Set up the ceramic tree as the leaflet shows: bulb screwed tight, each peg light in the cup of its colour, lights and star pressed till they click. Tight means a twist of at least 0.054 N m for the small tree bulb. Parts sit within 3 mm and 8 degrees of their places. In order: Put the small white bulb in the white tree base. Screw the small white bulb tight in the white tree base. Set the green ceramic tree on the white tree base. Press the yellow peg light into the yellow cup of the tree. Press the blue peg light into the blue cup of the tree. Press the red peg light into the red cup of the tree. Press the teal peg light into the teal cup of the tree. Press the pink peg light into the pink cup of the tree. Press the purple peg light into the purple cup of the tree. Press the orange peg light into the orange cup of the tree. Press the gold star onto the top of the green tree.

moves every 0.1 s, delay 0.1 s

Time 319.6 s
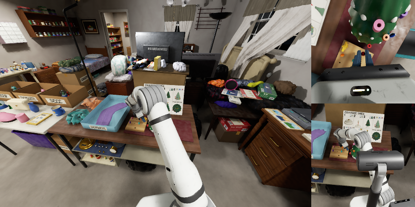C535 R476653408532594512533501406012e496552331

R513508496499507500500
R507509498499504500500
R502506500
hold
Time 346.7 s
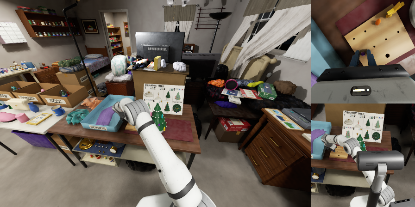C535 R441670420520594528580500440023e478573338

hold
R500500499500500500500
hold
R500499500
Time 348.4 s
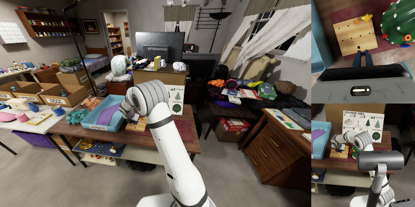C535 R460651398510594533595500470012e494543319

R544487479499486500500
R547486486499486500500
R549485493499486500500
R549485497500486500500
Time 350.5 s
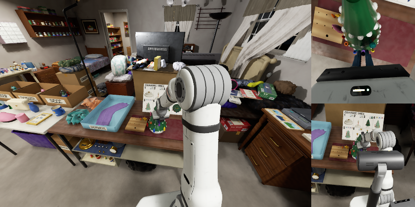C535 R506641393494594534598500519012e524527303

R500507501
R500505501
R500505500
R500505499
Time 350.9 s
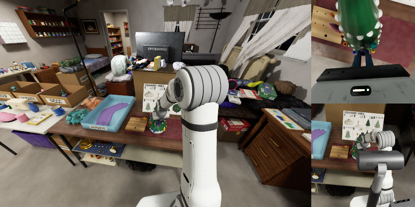C535 R506643393494594534598500519012e523528305

hold
hold
hold
R500503499
R500506499
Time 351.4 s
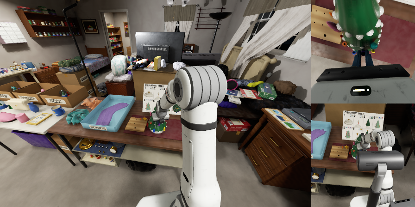C535 R506645393494594534598500519012e523528306

R500507499
R500507499
hold
hold
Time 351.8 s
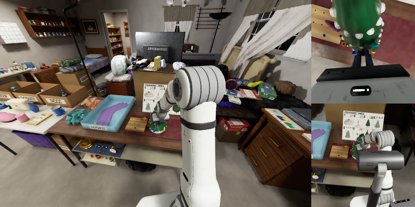C535 R506646393493594534598500519012e523528307

hold
R500502499
R500501500
R500499500
R500498499
hold
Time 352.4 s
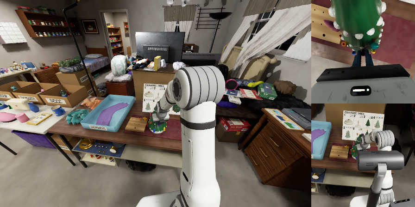C535 R506646393494594534598500519012e523528307

hold
R500499499500500500514
R500500499500500500511
hold
R500499499
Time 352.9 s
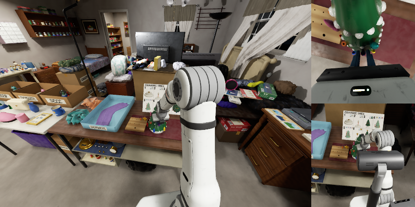C535 R506646393494594534598500519023e523528307

R502493490
R504486480500502500500
R501485478500508500500
R494490484500514500500
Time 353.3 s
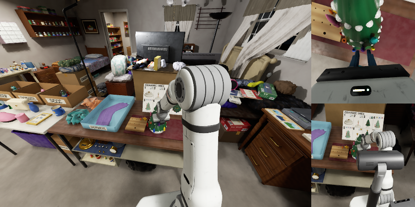C535 R507643389494594534598500518023e524526302

R485497491500518500500
R478502494500519500500
R473505498500520500500
R471507501500520500500
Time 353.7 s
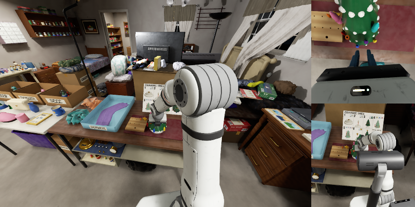C535 R501641384502594535600500495023e521525298

R471508505500520500500
R472508508500520500500
R473508512500519500500
R475508516500519500500
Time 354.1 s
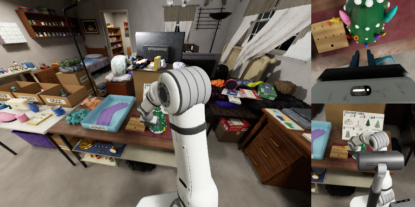C535 R489644386512594532594500466023e513529304

R478509520500520500500
R480509523500520500500
R481508525500519500500
R483507527501519500500
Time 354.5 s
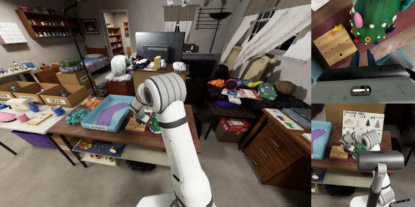C535 R479648394521594527580499440023e503536314

R485507528501519500500
R486508529500519500500
R488507530500519500500
R489507530501519500500
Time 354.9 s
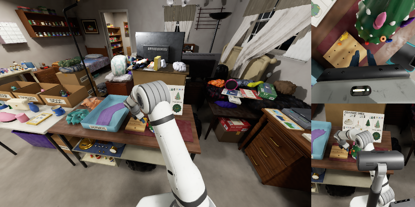C535 R472651405528594520560499420023e496547326

R490507530501519500500
R490508531501519500500
R491509531500519500500
R492511529500519500500
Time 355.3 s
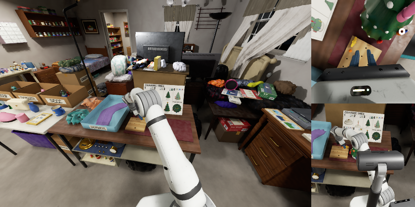C535 R468654418532594512535500406023e491562338

R493514524501517500500
R494517518501514500500
R497515511501510500500
R499513505500506500500
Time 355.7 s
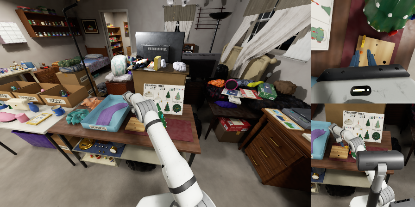C535 R465660429534594503511500401023e487581348

hold
R500502500
hold
R500500500
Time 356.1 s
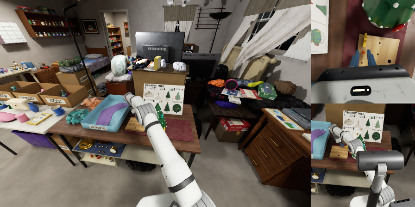C535 R464663430534594501505499400023e487586350

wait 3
R500505500
R500510500
R500512500
R500511500
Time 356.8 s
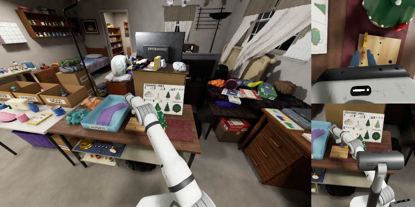C535 R464665430534594501506500400023e486587350

R500510499501500500500
R500508500
R500504500
hold
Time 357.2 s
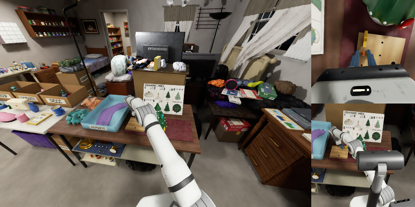C535 R464670430534594502505500400023e486588350

hold
R500499500500500500477
hold
hold
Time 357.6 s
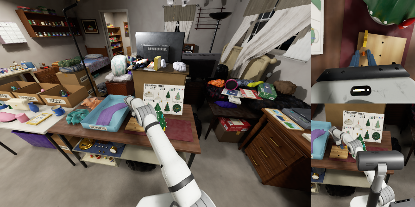C535 R464670430534594502506500400018e486589351

hold
hold
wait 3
R501488499500499500500
R502476497500496500500
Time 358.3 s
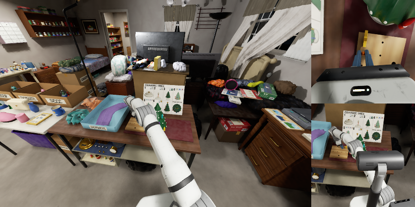C535 R464670430534594502505500400012e486589351

R506465489500491500500
R511463480500486500500
R516465469500484500500
R521471461499483500500
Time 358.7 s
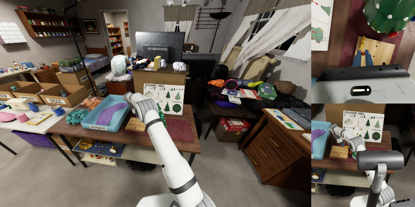C535 R467658426534594507518500402012e489573345

R524474459499482500500
R525475460499482500500
R528473464499482500500
R529473469499483500500
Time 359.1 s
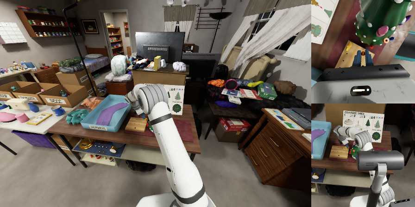C535 R476646409531594515543501410012e497549328

R528481476499485500500
R523491484500487500500
R515501493500492500500
R509506498499496500500
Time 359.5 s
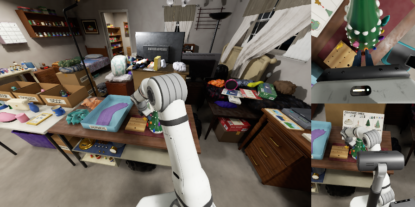C535 R488638399526594522563501422012e507536315

R503507501
R501503501500499500500
hold
hold
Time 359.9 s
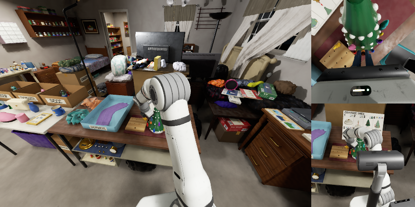C535 R490641399526594522566500425012e508535315

R500500500
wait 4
R500504499
R500508499
R499508499
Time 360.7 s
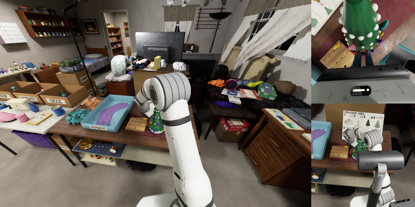C535 R490641398525594522566500425012e508535315

R499506500
R500505500
R501506500
hold
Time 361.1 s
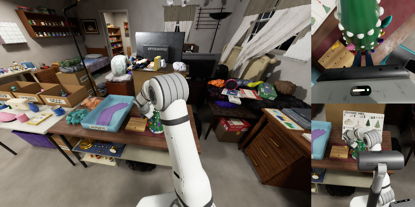C535 R490644398526594522566500425012e507536317

hold
R500501499
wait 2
R500504499
R500506499
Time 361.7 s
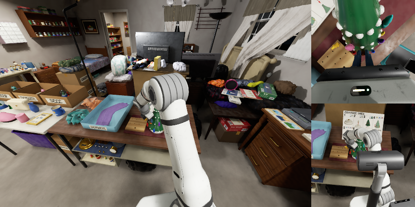C535 R490645398526594523566500425012e507536317

R500507499
R500507499
hold
hold
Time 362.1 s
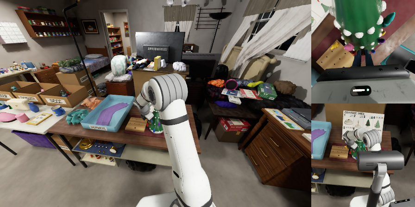C535 R490646399526594523566500425012e507537318

R500502499
R500501499
R500500499
R500499499
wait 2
R500500499500500500514
R500500500500500500511
R500501500
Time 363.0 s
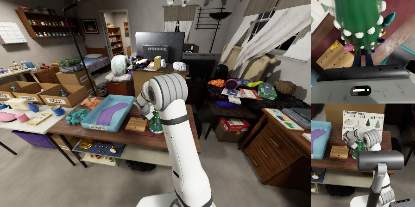C535 R490646398526594523566500425012e507537317

hold
hold
R499498498
R492492493
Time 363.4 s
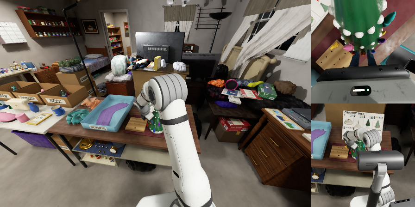C535 R490647398526594523566500425023e507537318

R486487488500501500500
R483486489500507500500
R484490495500513500500
R484497506500516499500
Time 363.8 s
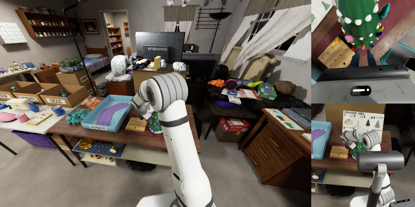C535 R485642395526594522563500422023e506536315

R486504516500517499500
R487509524500518500500
R489511529500518500500
R491511530500518500500
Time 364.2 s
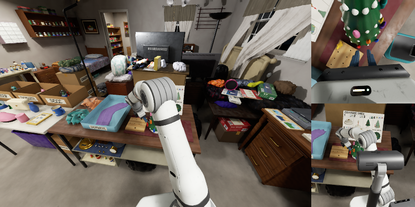C535 R479643400531594514542500409023e500542322

R493512531500517500500
R496511532501517500500
R497511532501518500500
R498513531500518500500
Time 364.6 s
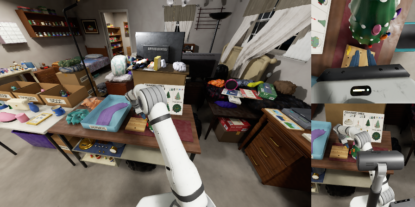C535 R476648413534594506517500401023e495556335

R499516529500517500500
R500518524501515500500
R499519517501512500500
R500517509500508500500
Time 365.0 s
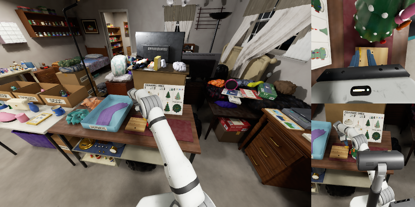C535 R475654425534594497491500400023e493573347

R500513504500504500500
R500506501
hold
hold
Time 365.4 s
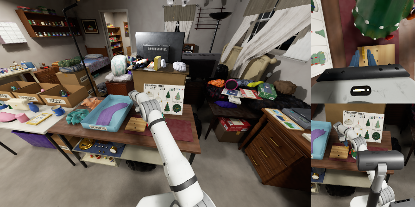C535 R475659428534594494483500401023e492581350

hold
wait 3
R501507500
R501515499
R501517499
